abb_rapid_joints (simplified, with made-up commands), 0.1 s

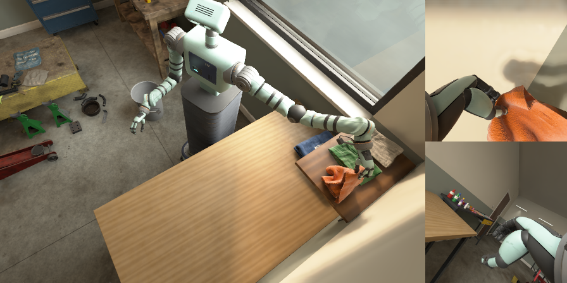R joints -1 8 -10 110 18 -37 21, 485 -163 173, 57 26 -78, 81 0 59, 42, tips 13 12 105, 18 67 105, 4 67 105. L joints -5 74 86 53 66 -89 0, 133 897 461, 23 28 -93, -59 -72 -36, 6, tips 14 -26 105, 18 -51 108, 4 -38 98. Torso joints 378. Base. Camera 788 598 1342, -39 -28 -88, -61 79 3
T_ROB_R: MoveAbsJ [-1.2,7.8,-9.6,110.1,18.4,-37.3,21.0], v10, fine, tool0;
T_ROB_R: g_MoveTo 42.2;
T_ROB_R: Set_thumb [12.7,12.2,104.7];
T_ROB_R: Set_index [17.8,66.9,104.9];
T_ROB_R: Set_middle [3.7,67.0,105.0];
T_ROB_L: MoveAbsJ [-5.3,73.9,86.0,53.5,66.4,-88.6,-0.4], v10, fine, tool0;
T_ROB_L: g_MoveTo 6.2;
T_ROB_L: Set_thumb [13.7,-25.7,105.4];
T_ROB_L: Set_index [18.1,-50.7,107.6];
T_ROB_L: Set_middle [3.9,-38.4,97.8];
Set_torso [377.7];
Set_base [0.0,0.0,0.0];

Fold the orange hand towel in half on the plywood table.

T_ROB_R: g_MoveTo 42.6;
T_ROB_R: Set_thumb [12.6,12.3,104.7];
T_ROB_R: Set_index [17.5,67.4,105.0];
T_ROB_R: Set_middle [3.8,67.0,105.0];
T_ROB_L: MoveAbsJ [-4.2,71.4,84.0,53.8,61.9,-80.0,-1.8], v150, fine, tool0;
T_ROB_L: g_MoveTo 0.0;
T_ROB_L: Set_thumb [12.7,-28.6,104.8];
T_ROB_L: Set_index [18.3,-53.5,107.9];
T_ROB_L: Set_middle [4.2,-36.3,96.6];
Set_base [0.1,0.0,0.0];
